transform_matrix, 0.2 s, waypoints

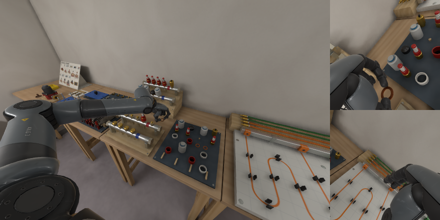R 401 -365 403, -1 0 -100, 100 0 -1, 96, tips 17 -13 122, 29 106 123, 6 107 125, -18 107 121. L 610 246 128, 0 0 -100, -89 47 0, 10, tips 16 -27 108, 25 -62 109, 6 -45 64, -14 -43 57. Base. Head 22 36. Camera 132 33 577, 75 30 -58, 37 -93 0
right matrix: 0.000 1.000 -0.007 0.401 1.000 0.000 -0.001 -0.365 -0.001 -0.007 -1.000 0.403; gripper: 0.096; thumb: 0.017 -0.013 0.122; index: 0.029 0.106 0.123; middle: 0.006 0.107 0.125; ring: -0.018 0.107 0.121
left matrix: -0.465 -0.885 -0.003 0.610 -0.885 0.465 0.001 0.246 0.000 0.003 -1.000 0.128; gripper: 0.010; thumb: 0.016 -0.027 0.108; index: 0.025 -0.062 0.109; middle: 0.006 -0.045 0.064; ring: -0.014 -0.043 0.057
base: 0.000 0.000 0.000
head: 0.384 0.621

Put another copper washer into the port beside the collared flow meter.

right matrix: 0.001 1.000 -0.006 0.401 1.000 -0.001 -0.002 -0.365 -0.002 -0.006 -1.000 0.403
left matrix: -0.378 -0.926 -0.003 0.610 -0.926 0.378 0.001 0.293 0.000 0.004 -1.000 0.150; gripper: 0.000; thumb: 0.019 -0.042 0.101; index: 0.024 -0.048 0.101; ring: -0.013 -0.043 0.056
